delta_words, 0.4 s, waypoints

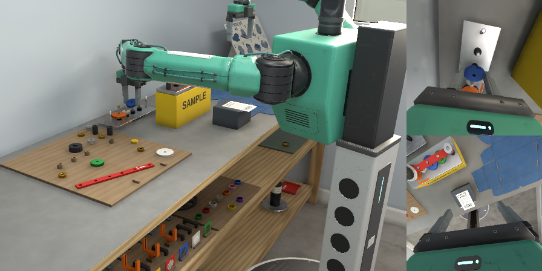R 150 311 1777, 0 100 0, 69 0 72, 110. L -265 571 1735, 0 100 1, 87 1 -49, 46. Base. Camera 1496, 1 38 93, 100 -3 0

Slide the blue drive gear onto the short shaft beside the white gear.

R away 1 L down 3 tipaway 0 close 10 B500500500
